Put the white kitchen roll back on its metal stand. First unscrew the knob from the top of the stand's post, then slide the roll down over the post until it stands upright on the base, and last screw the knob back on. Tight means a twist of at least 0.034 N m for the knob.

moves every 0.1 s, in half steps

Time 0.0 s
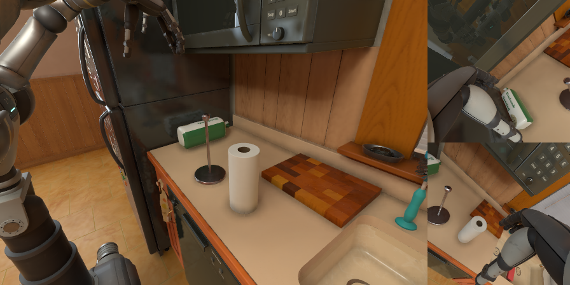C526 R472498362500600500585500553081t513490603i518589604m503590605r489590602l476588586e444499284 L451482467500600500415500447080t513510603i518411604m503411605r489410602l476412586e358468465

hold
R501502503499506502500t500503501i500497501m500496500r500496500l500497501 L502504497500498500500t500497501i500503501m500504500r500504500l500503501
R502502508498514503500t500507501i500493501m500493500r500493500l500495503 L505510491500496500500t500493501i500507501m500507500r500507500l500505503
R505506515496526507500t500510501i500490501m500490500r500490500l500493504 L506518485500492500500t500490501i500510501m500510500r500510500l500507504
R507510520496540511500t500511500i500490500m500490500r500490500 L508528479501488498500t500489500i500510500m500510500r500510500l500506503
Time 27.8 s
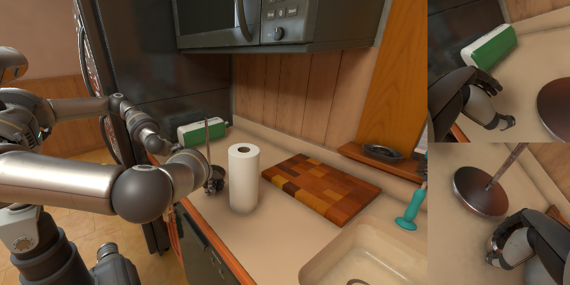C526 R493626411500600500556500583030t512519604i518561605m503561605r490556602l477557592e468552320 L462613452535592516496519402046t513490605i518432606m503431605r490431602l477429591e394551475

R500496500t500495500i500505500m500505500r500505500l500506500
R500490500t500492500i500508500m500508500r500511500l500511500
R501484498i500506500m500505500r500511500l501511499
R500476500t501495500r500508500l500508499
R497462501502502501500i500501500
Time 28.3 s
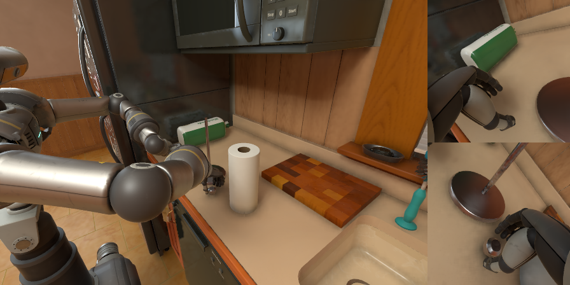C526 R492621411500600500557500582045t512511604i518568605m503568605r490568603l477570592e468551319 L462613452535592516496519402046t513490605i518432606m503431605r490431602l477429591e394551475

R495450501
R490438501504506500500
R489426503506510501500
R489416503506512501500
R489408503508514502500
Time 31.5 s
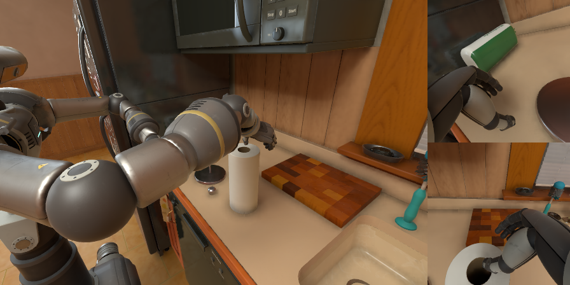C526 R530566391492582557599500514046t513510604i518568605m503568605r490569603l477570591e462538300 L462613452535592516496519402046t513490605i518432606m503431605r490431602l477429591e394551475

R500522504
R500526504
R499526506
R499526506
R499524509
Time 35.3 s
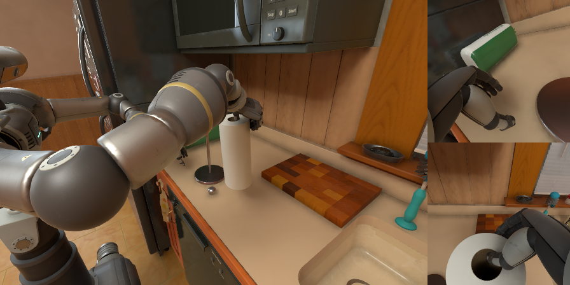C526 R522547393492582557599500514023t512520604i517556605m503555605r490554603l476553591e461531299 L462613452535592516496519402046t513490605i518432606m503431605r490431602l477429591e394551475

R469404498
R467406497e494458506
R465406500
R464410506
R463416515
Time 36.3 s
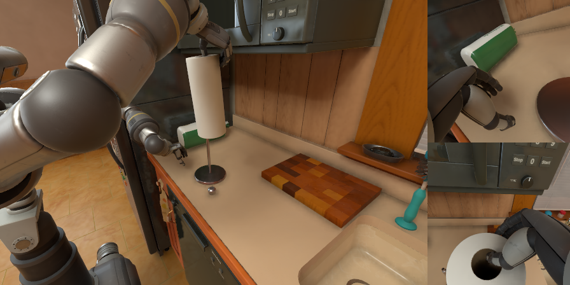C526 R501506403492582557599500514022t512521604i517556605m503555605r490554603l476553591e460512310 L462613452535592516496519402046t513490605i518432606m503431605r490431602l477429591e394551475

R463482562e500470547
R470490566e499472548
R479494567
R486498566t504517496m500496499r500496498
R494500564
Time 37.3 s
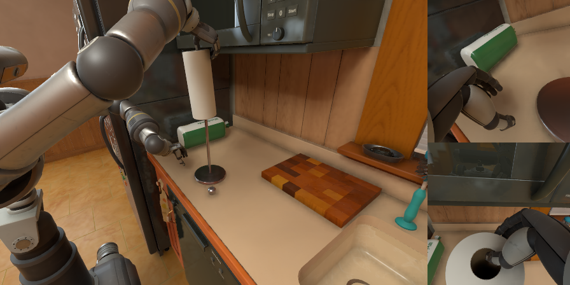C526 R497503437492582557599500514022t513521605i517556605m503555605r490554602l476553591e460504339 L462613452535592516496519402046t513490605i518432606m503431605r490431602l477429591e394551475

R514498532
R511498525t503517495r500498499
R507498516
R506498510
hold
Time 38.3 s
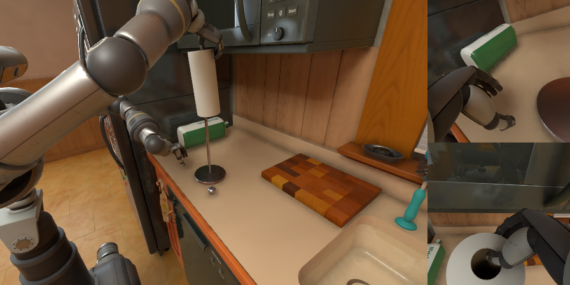C526 R500503443492582557599500514022t513521604i517556605m503555606r489554602l476553591e459504347 L462613452535592516496519402046t513490605i518432606m503431605r490431602l477429591e394551475

hold
hold
hold
R501498498500500504500
R503500499499500506500
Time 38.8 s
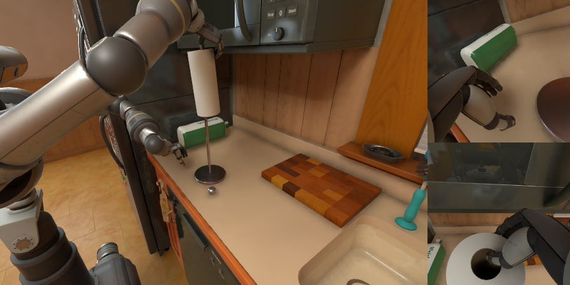C526 R500503443492582557599501514022t513521604i517556605m503555606r489554602l476553591e459504347 L462613452535592516496519402046t513490605i518432606m503431605r490431602l477429591e394551475

R503506499499500506500
R502512501499500506500
R503520499498500508500
R503526499499500506500
R501534498500500504500
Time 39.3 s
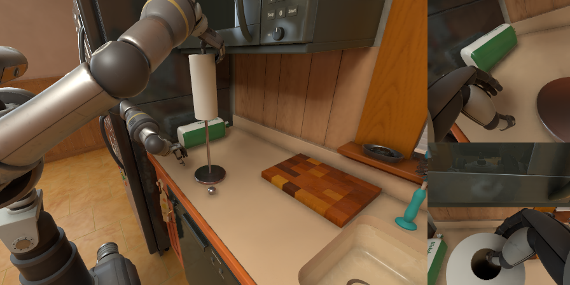C526 R500508443487582556599506514022t513521604i517556605m503555606r489554602l476553591e460506348 L462613452535592516496519402046t513490605i518432606m503431605r490431602l477429591e394551475

R501542498
R501548498
R499556497
R500562496
R502566497
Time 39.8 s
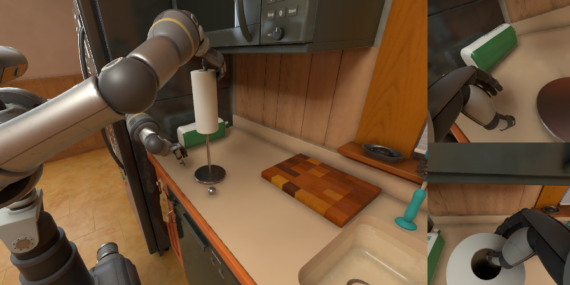C526 R501523443486582556599507514022t513521604i517556605m503555606r489554602l476553591e463513343 L462613452535592516496519402046t513490605i518432606m503431605r490431602l477429591e394551475

R502568497e511524481
R501568498
R501568498
R502568497
R500568496
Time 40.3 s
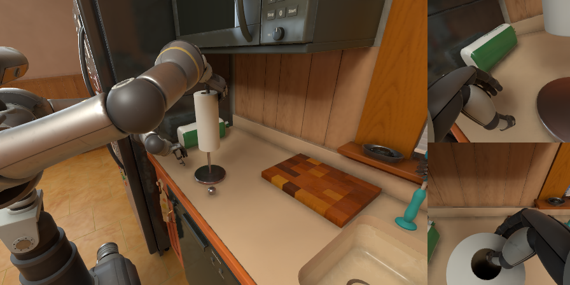C526 R501542443486582556599507514022t513521604i517556605m503555606r489554602l476553591e467521338 L462613452535592516496519402046t513490605i518432606m503431605r490431602l477429591e394551475

R500568496
R502566497
R501562498
R501558498
R499554497
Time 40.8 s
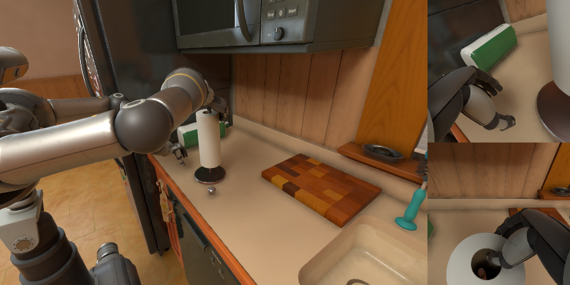C526 R502560442486582556599507514022t513521604i517556605m503555606r489554602l476553591e469529336 L462613452535592516496519402046t513490605i518432606m503431605r490431602l477429591e394551475

R499546497
R500540500
R500534500
R498528499
R498520499
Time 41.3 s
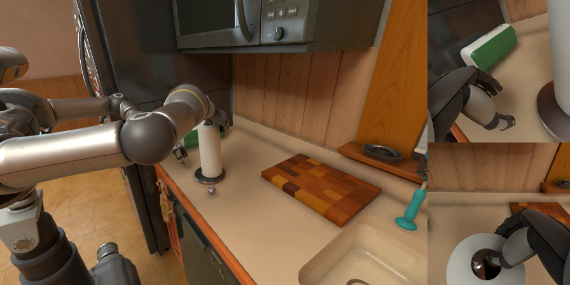C526 R502572442486582556599507514022t513521604i517556605m503555606r489554602l476553591e469535336 L462613452535592516496519402046t513490605i518432606m503431605r490431602l477429591e394551475

R500512500
R500506500
hold
R498502499
hold
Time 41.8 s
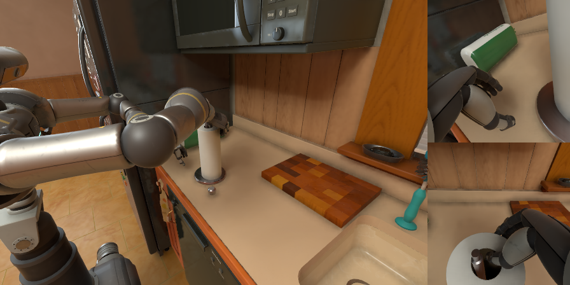C526 R502574442486582556599507514022t513521604i517556605m503555606r489554602l476553591e469536336 L462613452536592516496519402046t513490605i518432606m503431605r490431602l477429591e394551475

hold
Rt501509498i500497499m500498499r500499500
R500502500500502500500t499500500i500499500m500500501r500501500
Rt500499500i500501500m500501500l500501500
Rm500501500r500501500
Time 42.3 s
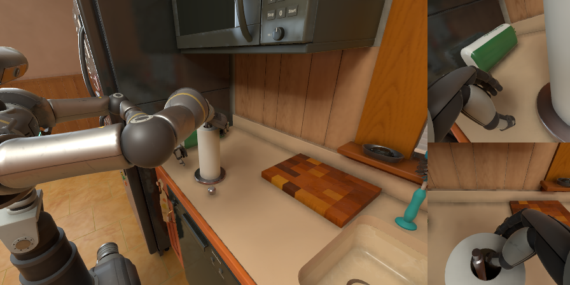C526 R501574442487582556599507513025t513518605i518556605m503556606r489555602l476553591e469536336 L462613452535592516496519402046t513490605i518432606m503431605r490431602l477429591e394551475

Rt500500499i500501500m500502500r500501500l500502500
R502500501i500502500m500502500r500502500l500502500
R500496500500502500500t500496500i500505500m500505500r500506500l500505500e499490502
R500490500t500493500i500509500m500509499r500510500l500512500
R500480500t500493500r500509500l500512500
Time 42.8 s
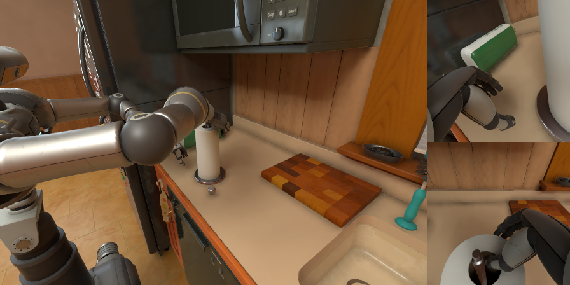C526 R501573442487582556599507512036t512513604i518562605m503562605r489561602l476560592e469534336 L462613452535592516496519402046t513490605i518432606m503431605r490431602l477429591e394551475

R501472498i500504500l501508500
R503462495498498499500
R504460489498496499500
R508466475496494500500t500501500
R515478460492490498500t500502500
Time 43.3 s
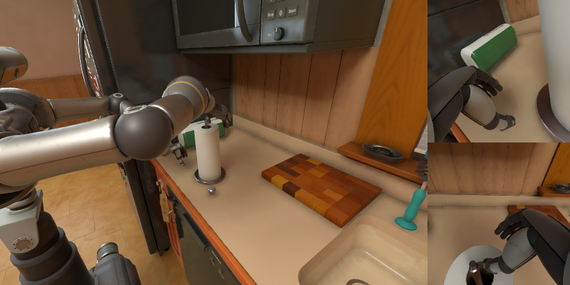C526 R503564439486583554599507515044t512510604i518566605m503566605r489567602l477568592e469531334 L462613452536592516496519402046t513490605i518432606m503431605r490431602l477429591e394551475

R519494444490484497500
R521512433486478496500t500502500
R520532428484476495500
R515548432484474492500
R507560441482472491500
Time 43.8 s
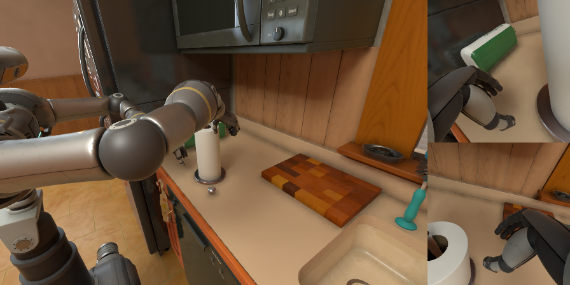C526 R507570421481590539594505533042t513512604i518566605m503566605r489567602l477568592e468533320 L462613452535592516496519402046t513490605i518432606m503431605r490431602l477429591e394551475

R500566453483472490500
R493570465483472490500e495518476
R485572475484470488500e498516485
R478572482484470488500e499518490
R475574492485472486500e501522498
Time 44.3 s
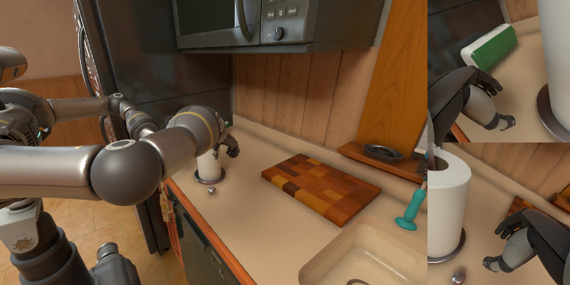C526 R505589411483597519582503557042t513512604i518566605m503566605r489567602l477568592e467539314 L462613452535592516496519402046t513490605i518432606m503431605r490431602l477429591e394551475

R470572499488472486500e502520504
R467570501488472486500
R466566503488472486500
R466560506488474486500
R472552504491478488500
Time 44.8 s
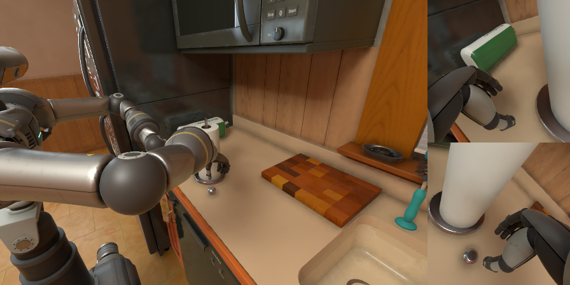C526 R496608411494600504564501576042t513512604i518566605m503566605r489567602l477568592e468544316 L462613452535592516496519402046t513490605i518432606m503431605r490431602l477429591e394551475

R478540506494482490500
R483528501495488492500
R490516501496492495500
R495508501499496497500
hold
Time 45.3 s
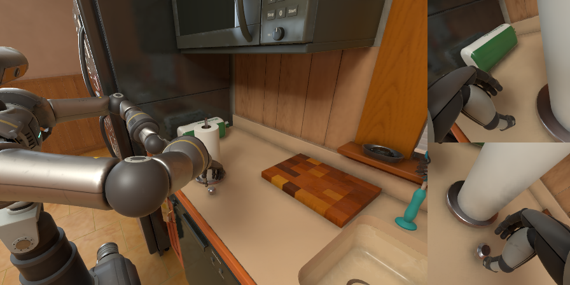C526 R493615411500600500556500583042t513512604i518566605m503566605r489567602l477568592e468547318 L462613452536592516496519402046t513490605i518432606m503431605r490431602l477429591e394551475

hold
hold
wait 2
R502500501
hold
hold
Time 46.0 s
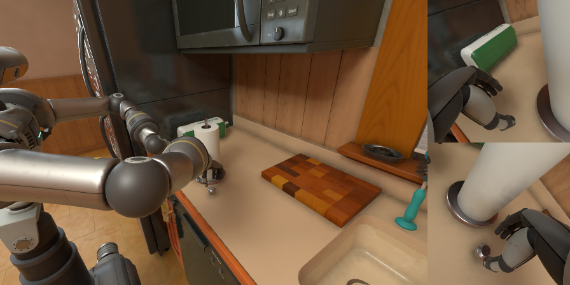C526 R493615412500600500556500583042t513512604i518566605m503566605r489567602l477568592e468547318 L462613452535592516496519402046t513490605i518432606m503431605r490431602l477429591e394551475

hold
R501504498t500497500i500503500m500503500r500503500l500503500
R501508498
R501514498
R501520498
R501524498
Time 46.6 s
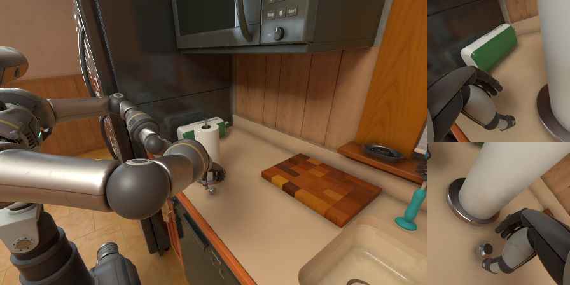C526 R493618411500600500556500583047t513510604i518569605m503569605r489569602l477571592e468548318 L462613452535592516496519402046t513490605i518432606m503431605r490431602l477429591e394551475

R503526499
R501526498
R500526500
R500522500
R500516500
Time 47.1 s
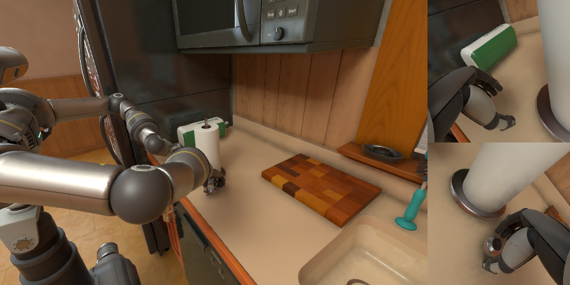C526 R493624411500600500556500583047t513509604i518569605m503569605r489569602l477571592e468552319 L462613452535592516496519402046t513490605i518432606m503431605r490431602l477429591e394551475

R500510500
R500508500
hold
hold
hold
Rt500505500i500496500m500497500r500497500l500496500
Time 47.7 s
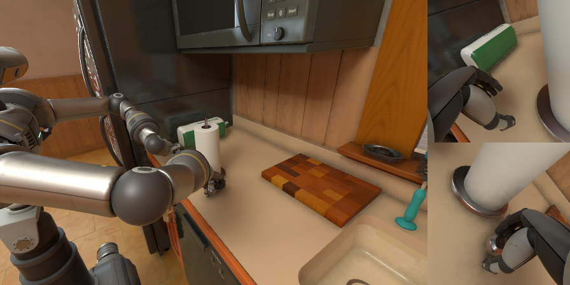C526 R493626411500600500556500583047t513509604i518569605m503569605r489569602l477571592e468553319 L462613452536592516496519402046t513490605i518432606m503431605r490431602l477429591e394551475

Rt500508500i500493500m500493500r500493500l500493500
R500500500500498500500t500511500i500490500m500490500r500490500l500490500
Rt500511500i500489500m500489500r500489500l500490500
Rt500501500i500499500m501500500r500495500l500496500
Rt501507499i500498500m500501500r500497500l500498500
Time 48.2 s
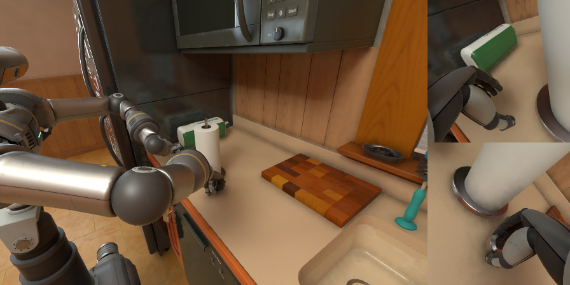C526 R493626411500600500555500583028t512519605i518559605m503559605r489557602l477559592e468553319 L462613452536592516496519402046t513490605i518432606m503431605r490431602l477429591e394551475

Rt501515496i500494498m500499499
R500500500500502500500t502518495i499491498m500496499
R500496500t501515496i499490498 Le501492498
R500492500t501516495i499487497m501493498r500498500l500497500 L502500501500502500500
R501484498 L504500500500504500500e504482498
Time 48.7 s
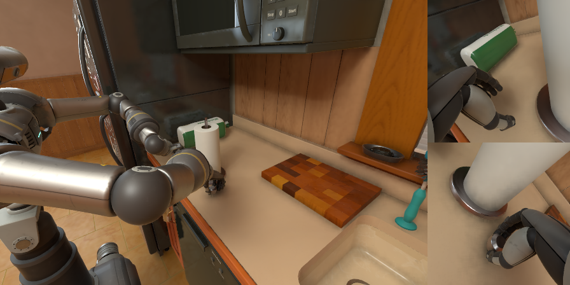C526 R493625411500600500556500583025t513522604i517560605m503561605r489556602l477558592e468552319 L463613452536592516495519402046t513490605i518432606m503431605r490431602l477429591e394550474

R505476496r500498500 L504502500500506500500e505480496
R511462493 L507500500500506500500
R513448489500498500500 L507498500500508500500
R518434485 L508500502500508500500
R524422487500498500500 L509502501500508500500
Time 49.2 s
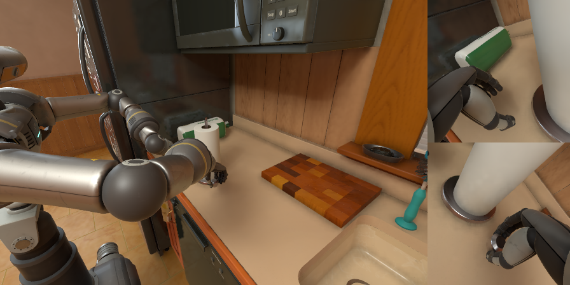C526 R496613409500600500555500583025t513522604i517560605m504560605r489554602l477556592e467546315 L464613452537592514489519402046t513490605i518432606m503431605r490431602l477429591e394547474

R524412491500498500500 L509500501500508500500
R520408493499496502500e498454492 L509500501500510500500
R515404502 L508500502500510500500
R512404512500498500500 L508500502500510500500
R507404520500496500500 L508500502500508500500
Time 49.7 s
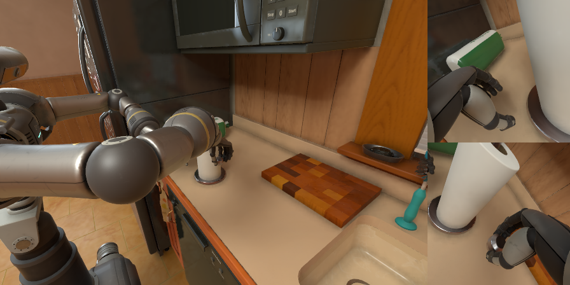C526 R501588408500600500553500585025t513522604i517560605m504560605r489554602l477556592e467535313 L467613452538592510480519404046t513490605i518432606m503431605r490431602l477429591e393546475

R501406526 L509502501500506500500
R496408535500498500500 L509502501500506500500
R490414543500498500500 L510502499
R485420552498496499500e500458551 L509504501500504500500
R482428561e497458556 L507506500
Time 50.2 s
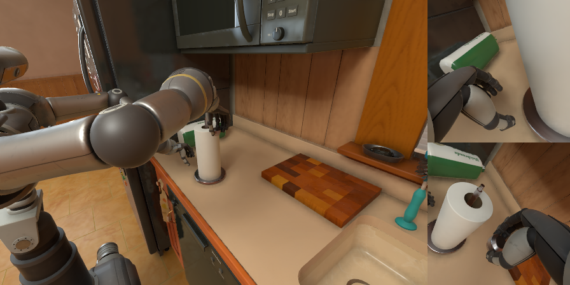C526 R500564419500600500550500586025t513522604i517560605m504560605r489554602l477556592e467525323 L469614452538592508475519405046t513490605i518432606m503431605r490431602l477429591e394546475

R477442570500496500500e495464562 L507506500
R475456573e495474567 L508506498
R474472571500498500500 L508508498
R475486565501498498500 L508508498
R479500550 L508506498
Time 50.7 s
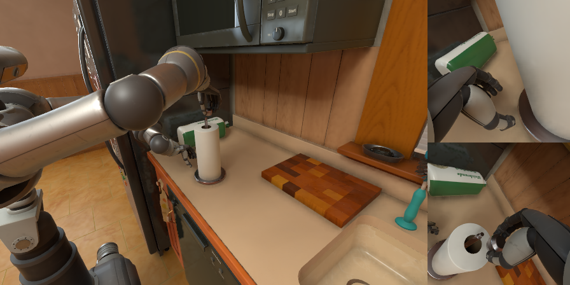C526 R493553437500600500548500588025t513522604i517560605m504560605r489554602l477556592e466518340 L472616452538592508475519405046t513490605i518432606m503431605r490431602l477429591e395548474

R486508536 L508504498
R493512519 L507504500
R496512507 L505504499
R499510502 L503504499
R500506500500498500500 L503502499
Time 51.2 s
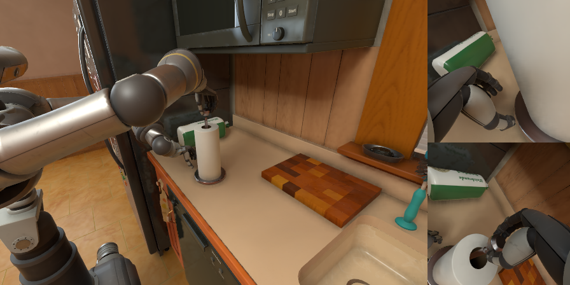C526 R491556443500600500548500588025t513522604i517560605m504560605r489554602l477556592e465519345 L473617452538592508475519405046t513490605i518432606m503431605r490431602l477429591e396549473

R500504500
hold
hold
hold
L502502501
R500502500 L503504499
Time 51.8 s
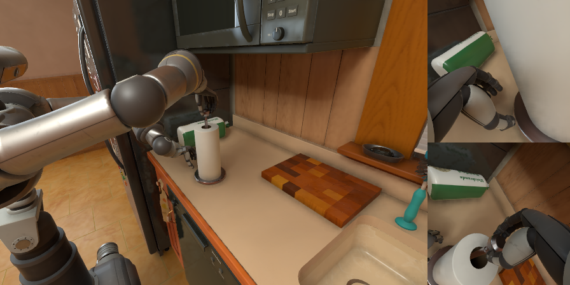C526 R491556443500600500547500588025t513522604i517560605m504560605r489554602l477556592e465520345 L474617452538592508475519405046t513490605i518432606m503431605r490431602l477429591e396549472

R501504498 L505508499
R499504497 L510512499
R499504497 L511514497
R500506500 L510514499
R500508500 L509514501
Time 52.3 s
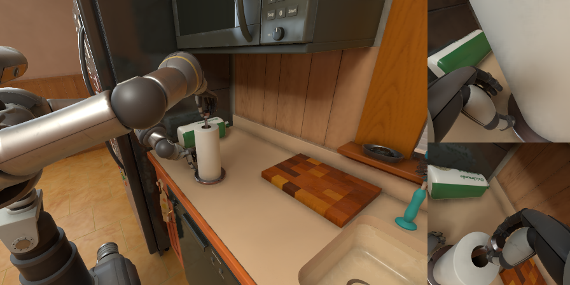C526 R491558442500600500547500588025t513522604i517560605m504560605r489554602l477556592e466520344 L476621452538592508475519405046t513490605i518432606m503431605r490431602l477429591e398551470

R500506500 L507512500
R500506500 L504512498
R500508500 L503510499
L502506501
R502504501 L502508501
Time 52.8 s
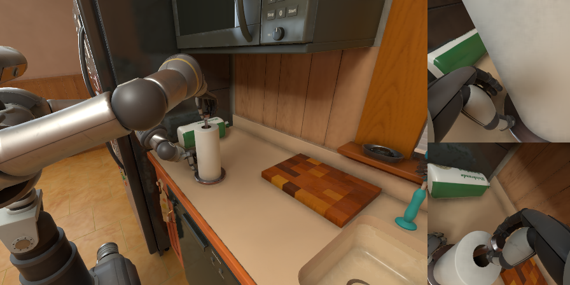C526 R491559442501600500547500588025t513522604i517559605m504560605r489554602l477556592e466521344 L477622451538592508475519405046t512490605i518432606m503431605r490431602l477429591e398553469

hold
hold
hold
R502502501499520502500
R502502501499540502500
R500504500500562500500 Lt501500500
